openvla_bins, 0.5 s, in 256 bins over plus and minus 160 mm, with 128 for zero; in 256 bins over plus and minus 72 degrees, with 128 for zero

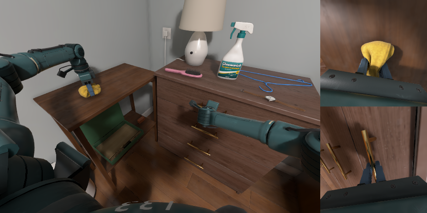R 277 22 664, 48 -8 88, 27 -93 -23, 12. L -372 -78 670, 1 78 63, -58 -51 64, 26. Base. Head 29 39. Camera 1174, 0 -78 -63

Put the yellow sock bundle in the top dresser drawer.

120 135 119 128 128 128 0 136 112 113 128 128 128 56 128 128 128 128 128
